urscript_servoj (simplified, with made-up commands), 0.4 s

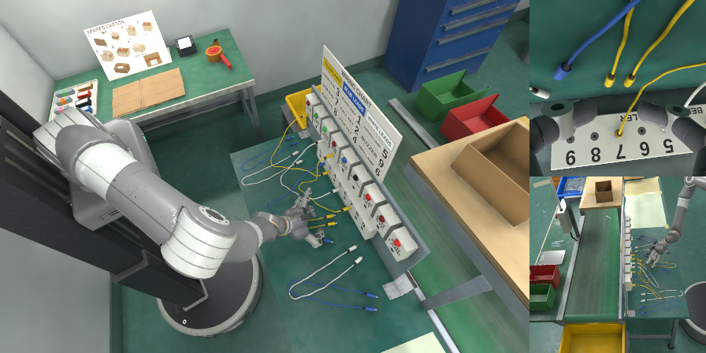R joints 69 88 26 105 -19 -43 -109, 556 -253 809, 73 -5 -68, 20 97 15, 39, tips 0 -33 158, 30 121 160, 0 30 160, -30 125 157. Torso joints 989. Base. Camera 286 -576 1781, 17 53 -83, 87 -48 -13
servoj([1.1986, 1.5434, 0.4495, 1.8395, -0.3250, -0.7459, -1.8977])
rq_move(189)
set_thumb([0.000, -0.033, 0.158])
set_index([0.030, 0.121, 0.160])
set_middle([0.000, 0.030, 0.160])
set_ring([-0.030, 0.125, 0.157])
set_torso([0.989])
set_base([0.000, 0.000, 0.0000])

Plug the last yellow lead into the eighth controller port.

servoj([1.1650, 1.5789, 0.4553, 1.8266, -0.2012, -0.8572, -1.9221])
rq_move(208)
set_thumb([0.000, -0.028, 0.157])
set_index([0.030, 0.122, 0.160])
set_middle([0.000, 0.015, 0.155])
set_ring([-0.030, 0.121, 0.160])
